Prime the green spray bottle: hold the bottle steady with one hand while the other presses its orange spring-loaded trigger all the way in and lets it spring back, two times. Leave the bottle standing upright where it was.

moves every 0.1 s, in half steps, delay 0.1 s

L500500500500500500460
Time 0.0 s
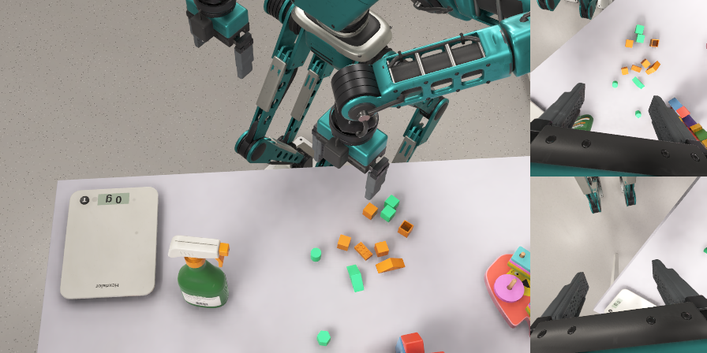C560 R471744453500600500573500432094e420691507 L522749396500600500573500432094e592679411

R501502496498498501500 L499502496496504501460
R498506488494498502500 L497504491492510503460
R495514474491496505500 L492508482485520505460
R495522460484490508500 L486514471473530509460
R495526449480488509500 L484516465468538511460
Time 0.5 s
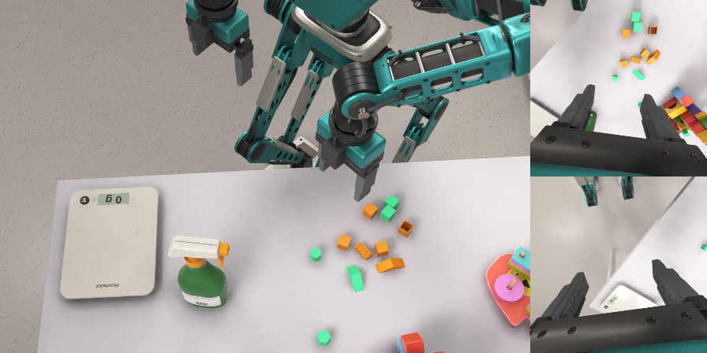C560 R470747447497600492576497435094e421692505 L520751392495599488562494422058e593680411

R495528449480488511500 L481514464468540513460
R495526447480490511500 L481514464468538513460
R493526448480490509500 L482514466466538512460
R493526449478488510500 L480512467466540512500
R495526449478488510500 L478512467468540511500
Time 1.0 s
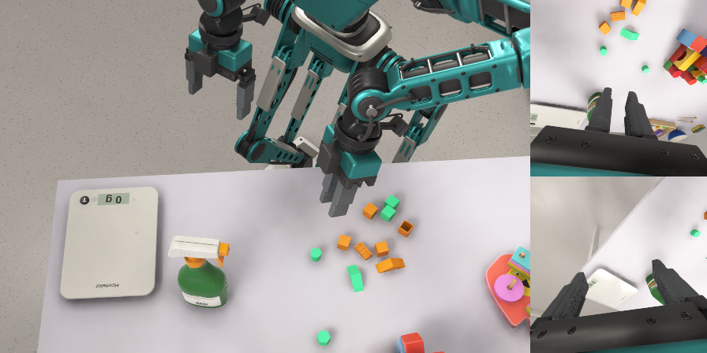C560 R468754433489595472583494445094e423696500 L514755382474589464531472409013e600688411

R497526448478488510500 L478512467468540511500
R493526449480490509500 L479512469467540514500
R493524449480490509500 L480512471467538514500
R495524449478488510500 L478512472466538512500
R495524449478488510500 L476512472468538511500
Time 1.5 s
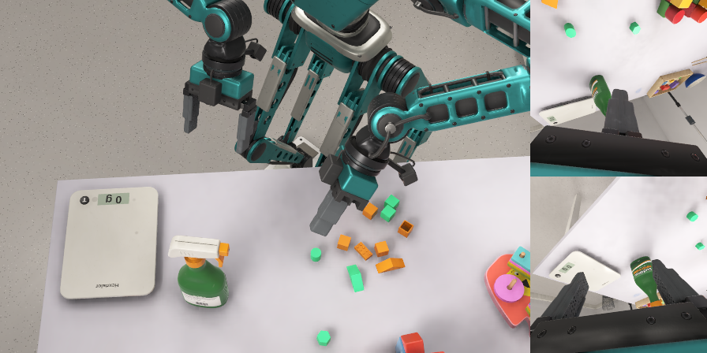C560 R467761418484587453589492456094e425701496 L508758374448571453501445416000e607701411

R495524449480490509500 L476510472468540511500
R495524449480490509500 L476510472467540514500
R495524449478488510500 L476510474467538514500
R495524449480488511500 L475508477468538511500
R494522451480490511500 L474506479468538511500
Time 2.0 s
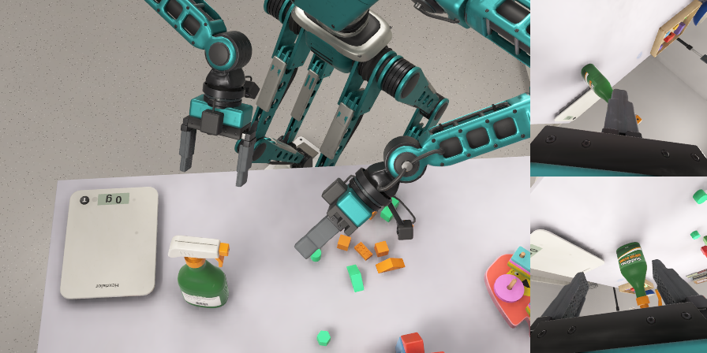C560 R466768404483574435594493467094e428708492 L501761367424549458481421441000e609709411

R496520457482492508500 L476508485472534512500
R497516465485492505500 L482510489479528507500
R496512470487492505500 L485508493481524506500
R497514472487494506500 L481504494480524509500
R498518463484492508500e514524491 L478508491476528510500e462486475
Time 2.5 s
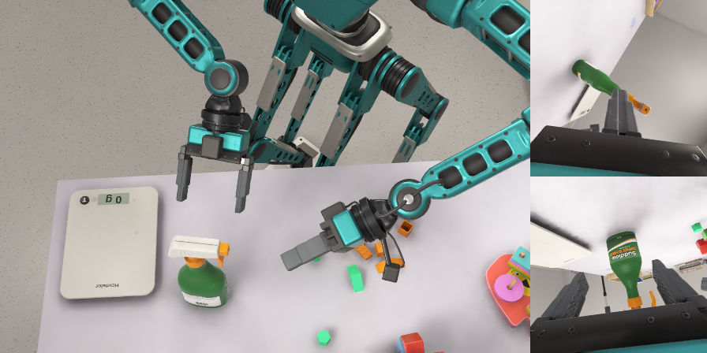C560 R464773394483563424597496475094e430715490 L495763364410535473475409467000e606716408

R497520454482490508500e514526487 L469504489470534512500e436460461
R496518457482490508500 L466498486463536515500e424458458
R496522463485492507500 L475510494472530510500e432474468
R497512473489494506500 L482502502483522506500e451480481
R499506485492496503500 L488498502489512504500e471492489
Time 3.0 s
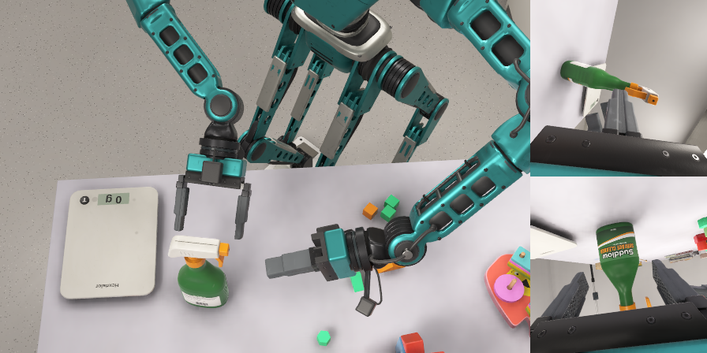C560 R464778383486550414599500484094e433723487 L488764363402521494479402497000e590708400

R500502494496498501500 L494498502494506502500e488496496
hold
hold
hold
R497506491 L496502501
R494510477 L490502501
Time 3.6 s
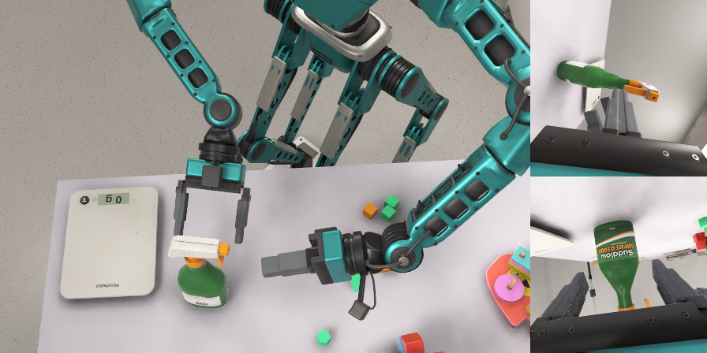C560 R463778381486549414599500484094e434724486 L487764363402521495479402499000e588707399

R494518464500502500500 L479500501e477490493
R493524456 L471498501e461480490
R493526454 L469500502e461486490
R493524454 L471500501500502500500e466490493
R494524458 L473500503e466492493
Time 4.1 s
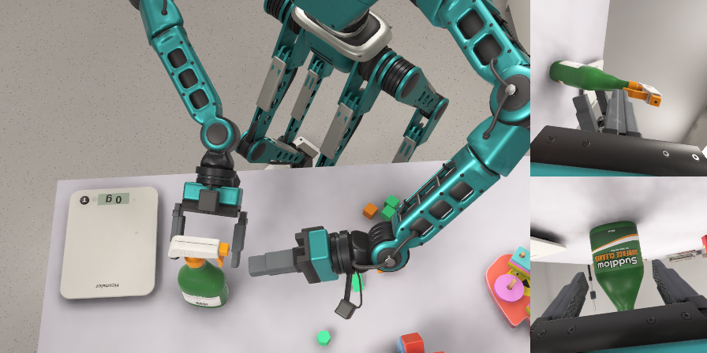C560 R461784371486549414599500484094e445730480 L481764363402521495479402499000e579704397

R494520464 L476500504e471490495
R496514476 L484500503e478492497
R497508486 L492500501e487496498
hold
R499500498 L498500501
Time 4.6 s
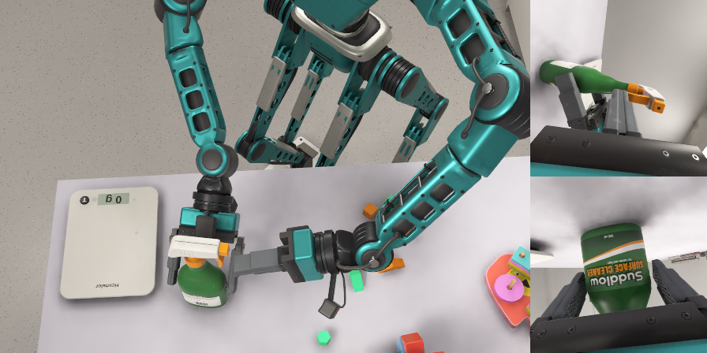C560 R460788364486549414599500484094e453733477 L476764364402521496479402499000e574702396

hold
R500500500500500500471
hold
hold
hold
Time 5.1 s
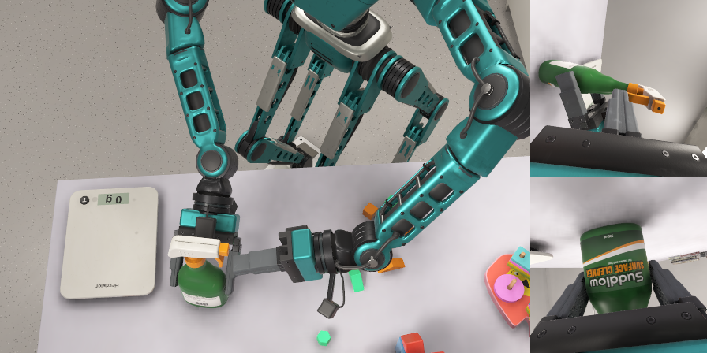C560 R460788364486549414599500484082e453733477 L476764364402521496479402499000e574702396

hold
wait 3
L488500502e485494499
L474500505e470490498
R502500499501500502500 L472500505e468490498
R504500499499500504500 L476502504e466490499
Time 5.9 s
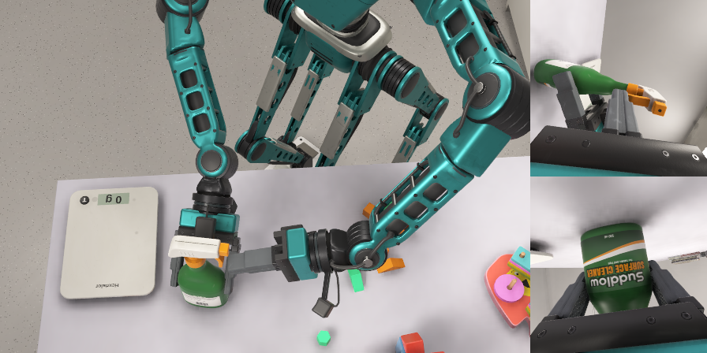C560 R460788364485549414599500483082e453733477 L472764365402521496479402499000e569701396

R510500499500500506500 L474502505e464490500
L477500506e470494500
L485500505500500500500e483498499
Le492498501
hold
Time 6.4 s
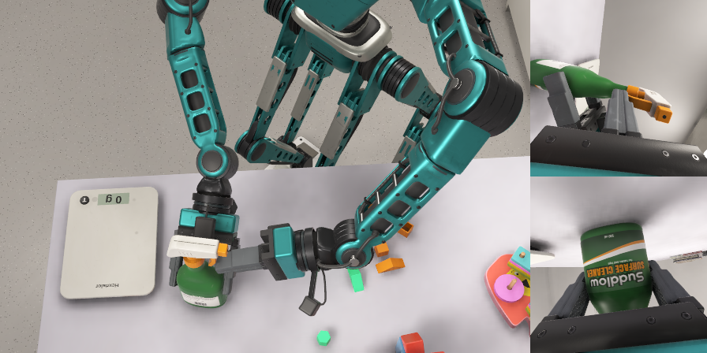C560 R459788363484548414598500482082e453734477 L469764365402521495479402499000e564699396

hold
L489500504
L487500505
hold
L489500506
